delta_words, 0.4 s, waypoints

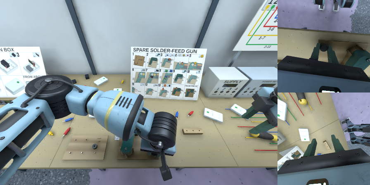R 395 336 183, 0 100 0, -25 0 -97, 50. L 63 474 127, -1 100 0, -99 -1 15, 25. Base. Head 0 45. Camera 500, 0 71 71, 100 0 0

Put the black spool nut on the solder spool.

R right 0 L up 44 ccw 1 close 6 B500500500 E500499
